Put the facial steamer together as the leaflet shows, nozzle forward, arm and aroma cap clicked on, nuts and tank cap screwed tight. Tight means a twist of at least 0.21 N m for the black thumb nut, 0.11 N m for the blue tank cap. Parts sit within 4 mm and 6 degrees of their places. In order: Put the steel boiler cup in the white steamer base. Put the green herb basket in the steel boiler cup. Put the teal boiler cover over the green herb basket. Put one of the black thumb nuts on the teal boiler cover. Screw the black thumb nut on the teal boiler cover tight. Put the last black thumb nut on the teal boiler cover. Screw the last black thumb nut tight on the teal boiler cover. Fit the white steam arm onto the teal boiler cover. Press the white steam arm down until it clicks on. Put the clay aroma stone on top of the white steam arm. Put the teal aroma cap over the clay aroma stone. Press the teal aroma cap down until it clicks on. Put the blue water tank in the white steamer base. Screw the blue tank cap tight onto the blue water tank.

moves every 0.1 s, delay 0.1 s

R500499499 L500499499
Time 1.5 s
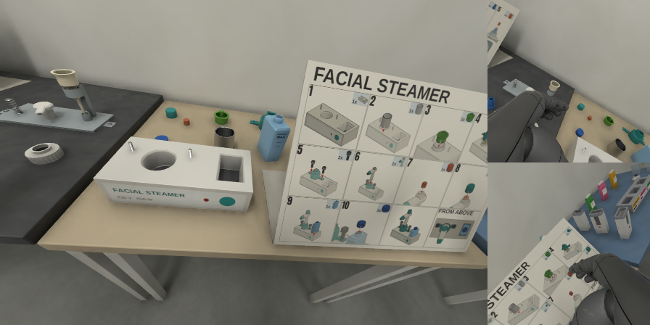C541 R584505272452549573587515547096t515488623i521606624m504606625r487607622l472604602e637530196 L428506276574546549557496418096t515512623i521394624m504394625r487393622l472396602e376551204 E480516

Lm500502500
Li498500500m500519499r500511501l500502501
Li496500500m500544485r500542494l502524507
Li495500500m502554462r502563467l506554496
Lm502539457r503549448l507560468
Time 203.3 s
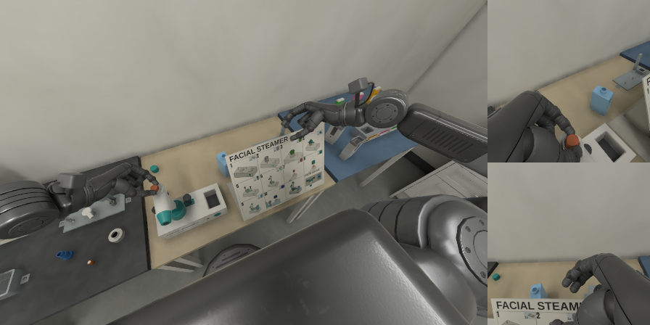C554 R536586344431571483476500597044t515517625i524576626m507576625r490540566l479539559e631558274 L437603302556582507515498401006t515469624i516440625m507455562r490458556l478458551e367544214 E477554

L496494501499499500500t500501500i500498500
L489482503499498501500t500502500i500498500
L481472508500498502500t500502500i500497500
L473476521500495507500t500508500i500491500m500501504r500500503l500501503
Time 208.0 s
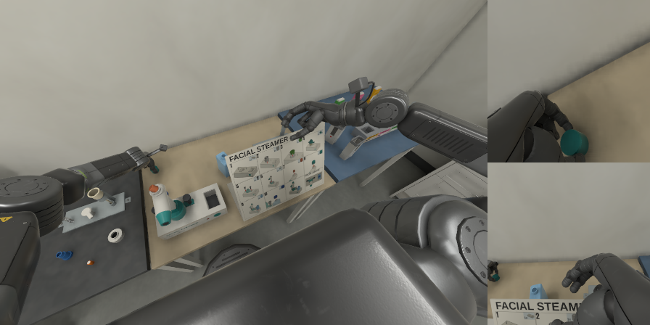C554 R536586344431571483476500597044t515517625i524576626m507576625r490540566l479539559e631558273 L390667360500600500562500422018t515478624i515433625m507457574r490460566l478461559e400573276 E477554

Lt504465486m500500497r500500497
Lt503464486i506536484m500500497r500500497l501500498
Lm500500497r500500497l500500498
Lt504464486m500500497r500500497l500500498
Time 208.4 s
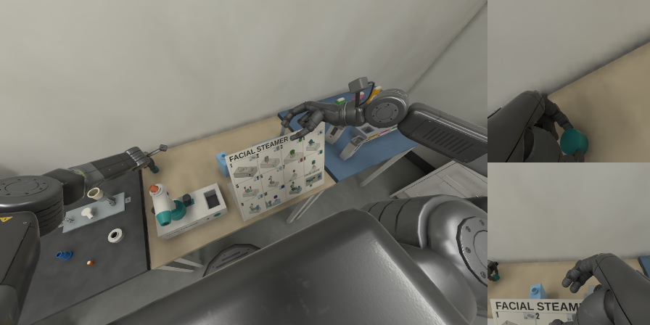C554 R536586344431571483476500597044t515517625i524576626m507576625r490540566l479539559e631558273 L389667360500600500562500422015t515475624i516433625m507457569r490460562l479461556e400573276 E477554

L500491498500501500500
L502475496500502500500m500500497r500499497l500499498e483484492
L508461489500506500500
L517456477500511500500m500500497r500499498l500499498
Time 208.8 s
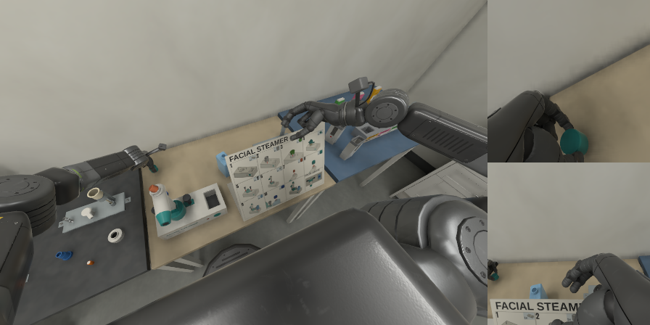C554 R536586344431571483476500597044t515517625i524576626m507576625r490540566l479539559e631558273 L390663359500600500561500421016t515476624i516434625m507456566r490460559l479460553e397570274 E477554

L523456468500516500500
L526458465500517499500m500499498r500499498l500499499e471463472
L527458465500518499500
L527458465499518500500
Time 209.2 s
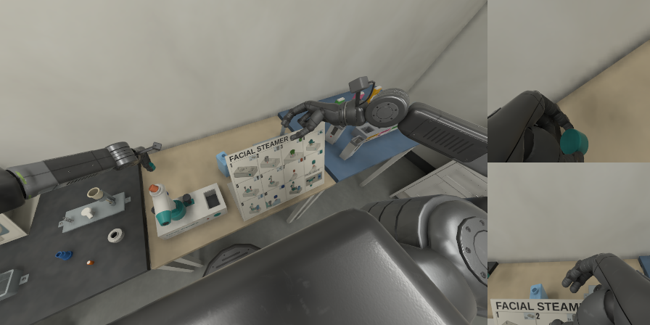C554 R536586344431571483476500597044t515517625i524576626m507576625r490540566l479539559e632558273 L398645349500600500545500411016t515476624i516434625m507456563r490459557l478459552e384556264 E477554

L527459465499518500500t506464485m500499500r499499499
L527459466499518499500
L527459465499518499500e489471474
L526459465499518499500e491470473
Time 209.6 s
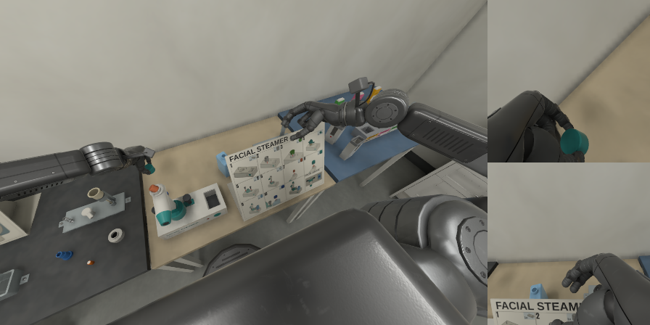C554 R536586344431571483476500597044t515517625i524576626m507576625r490540566l479539559e632558273 L411626334499600500519500402016t516475624i516433625m507455563r490457556l478458551e375541249 E477554

L526459465499518500500e492472472
L526459466499518499500e494474472
L527458466499518499500
L527459466499518499500
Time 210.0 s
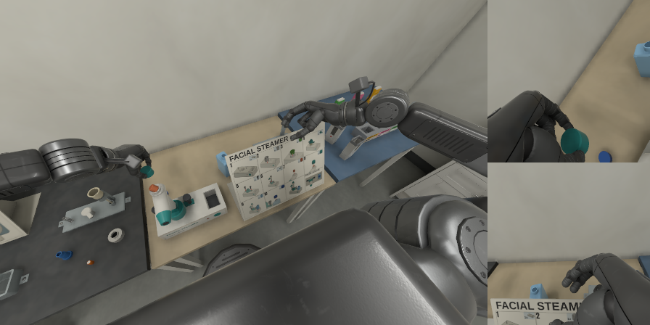C554 R536586344431571483476500597044t515517625i524576626m507576625r490540566l479539559e632558274 L421611321499600500497500400016t516475624i516433625m507455563r490457556l478458551e373533240 E477554

L527459466499518500500
L526460467499518500500
L521474473499515500500e500487483
L513496482499510499500e500496493
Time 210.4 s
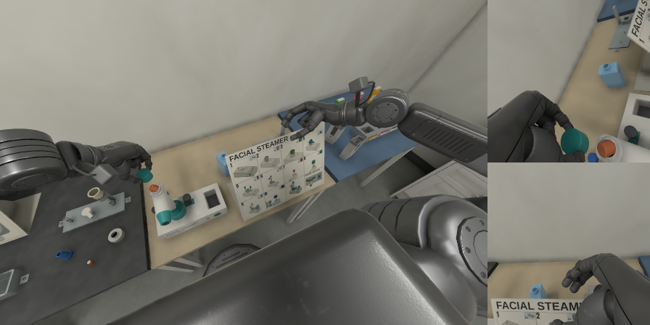C554 R536586344431571483476500597044t515517625i524576626m507576625r490540566l479539559e631558274 L432595308499600500473500404016t516475624i516433625m507455563r490457556l478458551e372525230 E477554

L506510492499505499500
hold
hold
hold
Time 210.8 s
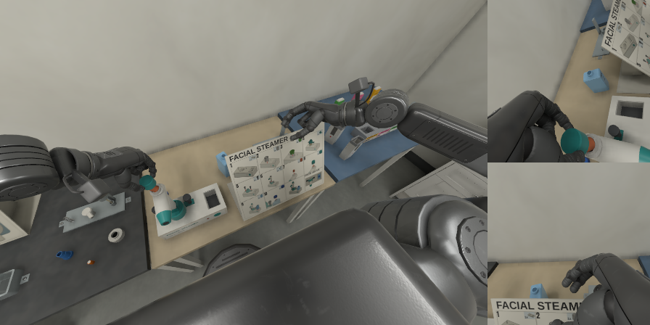C554 R536586344431571483476500597044t515517625i524576626m507576625r490540566l479539559e632558274 L436595303500600500464500407016t516475624i516433625m507455563r490457556l478458551e372525229 E477554

hold
hold
hold
hold
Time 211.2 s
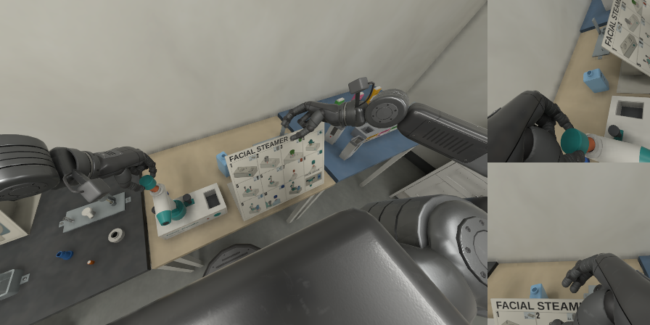C554 R536586344431571483476500597044t515517625i524576626m507576625r490540566l479539559e631558274 L436595303500600500464500407016t516475624i516433625m507455563r490457556l478458551e372525229 E477554

L499500501
hold
hold
L499500500
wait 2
L500501499
L502502498
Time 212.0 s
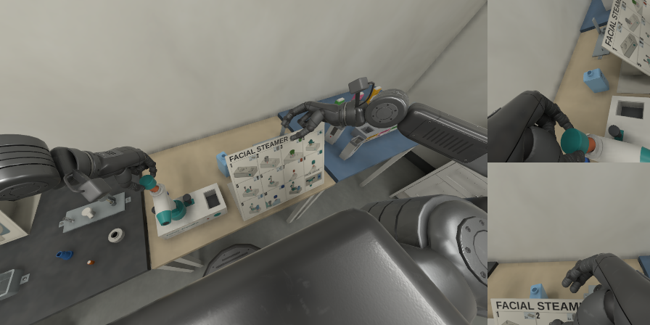C554 R536586344431571483476500597044t515517625i524576626m507576625r490540566l479539559e631558274 L436595304500600500464500407016t516475624i516433625m507455563r490457556l478458551e372525229 E477554

L503503498
L503503498
L501507499
L500512499
